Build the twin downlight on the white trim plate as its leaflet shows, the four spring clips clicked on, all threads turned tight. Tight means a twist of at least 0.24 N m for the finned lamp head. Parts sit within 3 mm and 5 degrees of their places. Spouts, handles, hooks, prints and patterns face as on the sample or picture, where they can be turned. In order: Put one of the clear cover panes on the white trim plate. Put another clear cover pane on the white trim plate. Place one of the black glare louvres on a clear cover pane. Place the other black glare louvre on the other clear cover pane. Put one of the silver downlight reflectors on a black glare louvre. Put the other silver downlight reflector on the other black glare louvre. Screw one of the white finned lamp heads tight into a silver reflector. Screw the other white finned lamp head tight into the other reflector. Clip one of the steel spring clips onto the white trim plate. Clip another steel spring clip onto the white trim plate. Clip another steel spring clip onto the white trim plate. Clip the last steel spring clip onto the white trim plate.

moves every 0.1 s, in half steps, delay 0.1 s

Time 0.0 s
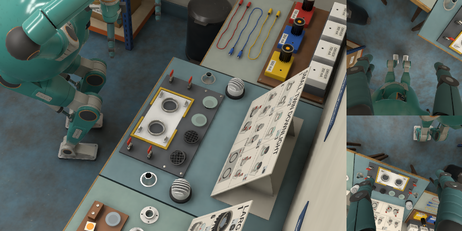C554 R458765519501600500501500600126t500425646i512574647m488574647e400735481 L491787584500600500499500400126t500575645i512426647m488426647e479743657

hold
B502498495
B508494484
B516487468
B524480453
B529475442
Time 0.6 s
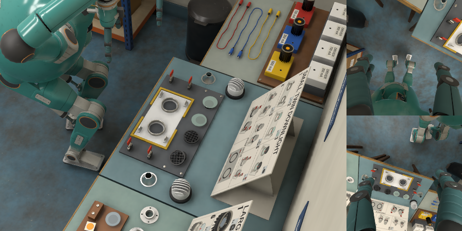C554 R456765504501600499512500599126t500425646i512574647m488574647e395735475 L496787566500600500488500401126t500575645i512426647m488426647e489743643

B533472434
B535470430
B534470430
B532472434
B528476442
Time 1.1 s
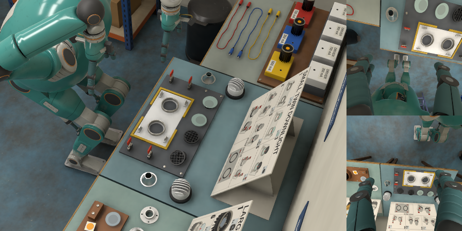C554 R448765474501600500534500594126t500425646i512574647m488574647e381736459 L502787525500600500466500406126t500575645i512426647m488426647e514743598

B522481454
B515488469
B507494485
hold
hold
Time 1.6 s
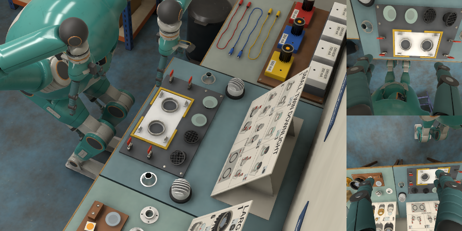C554 R442765462501600500544500590126t500425646i512574647m488574647e373735453 L500787507500600500456500410126t500575645i512426647m488426647e520743578

hold
hold
hold
hold
R500516500500494500500t500501500i500499500m500499500 L508510506500488500500t500498500i500502500m500502500
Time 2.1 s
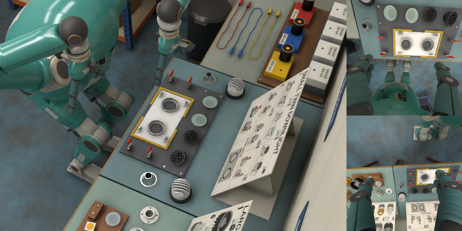C554 R442765463501600499543500590126t500425646i512574647m488574647e374735454 L500787508500600500456500410126t500575645i512426647m488426647e520743579

R500536500500488500500t500510500i500490500m500490500 L518522515500474500500t500490500i500510500m500510500
R501566498500478500500t500512500i500488500m500488500 L535542527500454500500t500488500i500512500m500512500
R501590498500468500500t500511499i500489499m500489499 L547556540500436500500t500489500i500511500m500511500
R503606497500462500500t500508499i500490499m500490499 L556564545500426500500t500492500i500511500m500511500
R507608501499462502500t500506500i500489500m500489500 L556566545500422500500t500494500i500511500m500511500e523514556
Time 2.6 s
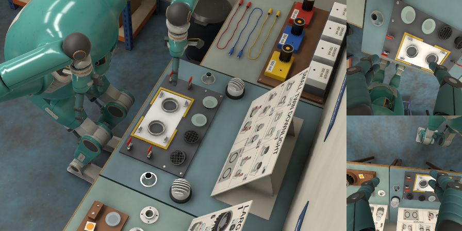C554 R442784462501600500521500598102t500439645i512558647m488558647e374748442 L510799516500600500502500400102t500561646i512441647m488441647e526747589

R523604506499462502500t500506500i500488500m500488500 L555566546500424500500t500495500i500511500m500511500
R538596511499462502500t500506500i500488500m500488500 L551562545500430500500t500494500i500511500m500511500
R543568510500470500500t500507500i500488500m500488500 L535542530500452500500t500493500i500511500m500511500
R539536509502480501500t500508500i500495500m500495500 L517520511500476500500t500492500i500509500m500509500
R535522508500484500500t500509500i500495500m500495500 L506510505500488500500t500491500i500505500m500505500
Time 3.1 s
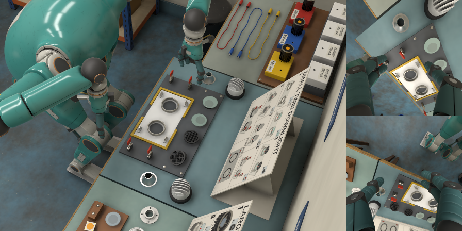C554 R451805465500600499491501600076t500449646i512542647m488542647e389765427 L521812525500600500551500414076t500551646i512458647m488458647e530751600

R538522508501486498500t500509500e588578467 L507508504500490500500t500491500i500503500m500503500
R538520511500486500500t500501500i500497500m500497500e568540487 L508506506500490500500t500499500
R560522516500476500500e589538491 L505504507t500494499i500509499m500509499
R589524525500466500500t500501500e616532498 Lt500498500i500501500m500501500e500498503
R605526531500462500500t500514499i500491499m500491499e620518509 Lt500496500i500499500m500499500
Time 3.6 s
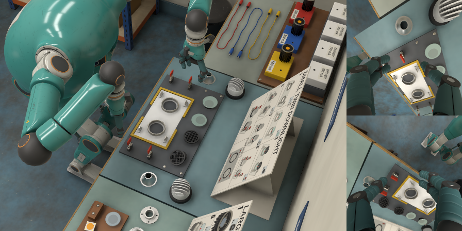C554 R469812471500600500467500594066t500456646i512539647m488539647e415781422 L522814526500600500557500418061t500542646i512464647m488464647e531751601

R605526531500460500500t500501500i500499500m500499500e605504518 Lt500498500
R605526531500460500500t500501500i500502500m500502500e593492523
R605526531501460498500t500498500e583482528
R606526529501460498500e581482534
R606528529501460498500e580486538
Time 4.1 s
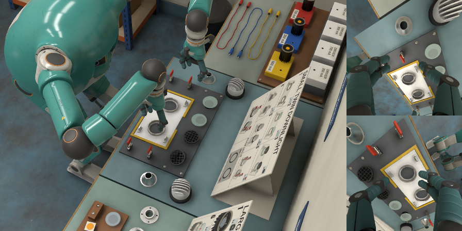C554 R495818478499600500437500578062t500459645i512539646m488539646e442779430 L522814526500600500557500418062t500540646i512462647m488462647e531751601

R605528528501460498500e576486543
R605526528501460498500
R602524528501462498500
R597528527503464500500
R577520520504472498500
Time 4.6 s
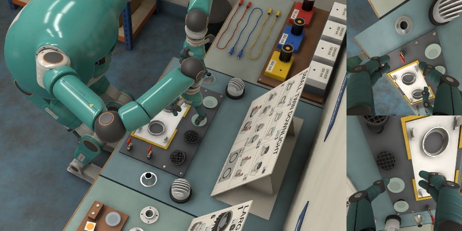C554 R524825487499600499412499548062t500460645i512539646m488539646e463780444 L522814526500600500557500418062t500540646i512462647m488462647e531751601

R549512513503482497500
R525506505501490498500
hold
hold
R500500500
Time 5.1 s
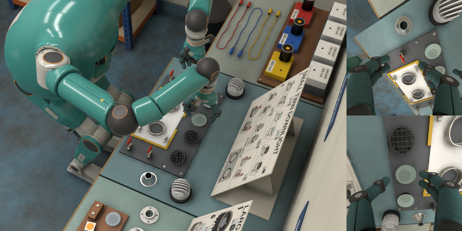C554 R529826488499600500409499542062t500460645i512539646m488539646e468781449 L522814526500600500557500418062t500540646i512462647m488462647e531751601

hold
R500504500
R499510502
R497522503
R497530503
R497526503
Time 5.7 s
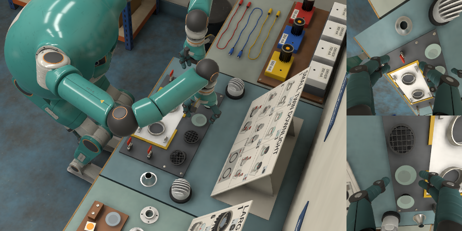C554 R529830489499600500409499542062t500460645i512539646m488539646e467783448 L522814526500600500557500418062t500540646i512462647m488462647e531751601

R499518502
R500510500
hold
hold
Rt500503500i500498500m500498500
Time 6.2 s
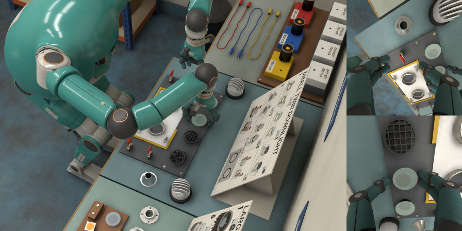C554 R529833489499600500409499542062t500460645i512539646m488539646e467784448 L522814526500600500557500418062t500540646i512462647m488462647e531751601

Rt500505500i500495500m500495500
Rt500505500
Rt500505500i500495500m500495500
Rt500505500i500495500m500495500
Rt500505500i500495500m500495500
Rt500499500i500500501m500495500
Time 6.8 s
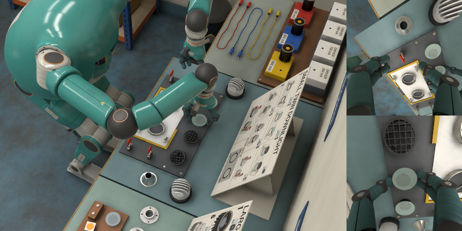C554 R529833489499600500409499542049t500466646i512533646m488533646e467784448 L522814526500600500557500418062t500540646i512462647m488462647e531751601

Rt500503500i500498500m500499500
Rt500505499i500497499m500498499
R500492500t500506499
R497480500t500506499i500497499m500497499 L501500498500498500500
R487464497 L508502491500492500500
R470452493t500505499i500496500m500496500 L515506479500486500500
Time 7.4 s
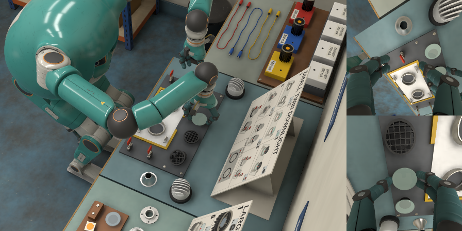C554 R528830489500600500409499542048t500467646i512533646m488532646e467782447 L523814526500600500558500418062t500540646i512462647m488462647e531752600

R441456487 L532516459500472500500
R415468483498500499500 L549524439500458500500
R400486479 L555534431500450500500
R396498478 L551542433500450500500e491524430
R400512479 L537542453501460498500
